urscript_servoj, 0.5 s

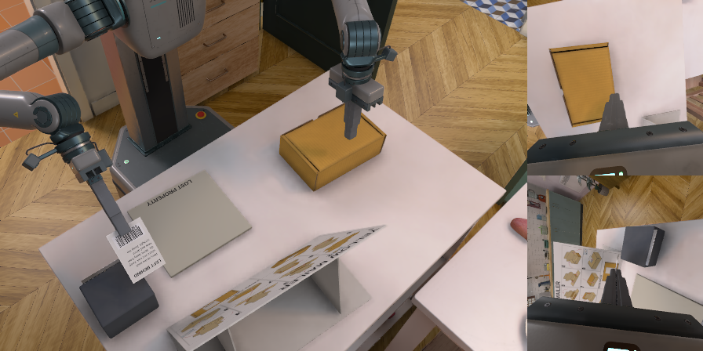R joints 127 80 -114 113 67 -61 -45, 656 -529 188, 76 -8 -64, -64 7 -76, 0. L joints 108 5 -101 48 105 -89 -56, 787 33 161, 13 -1 -99, 98 -14 14, 0. Torso joints 554. Base. Camera 1186 -677 1021, -42 43 -80, 69 72 3
servoj([2.2145, 1.4040, -1.9907, 1.9790, 1.1686, -1.0579, -0.7878]) # right
rq_move(254) # right
servoj([1.8915, 0.0788, -1.7694, 0.8312, 1.8398, -1.5484, -0.9797]) # left
rq_move(255) # left
set_torso([0.554])
set_base([0.000, 0.000, 0.0000])

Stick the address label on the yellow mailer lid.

servoj([2.1829, 1.1293, -2.0050, 2.1529, 1.0296, -1.1813, -0.3109]) # right
rq_move(255) # right
servoj([1.8923, 0.0779, -1.7695, 0.8313, 1.8398, -1.5492, -0.9790]) # left
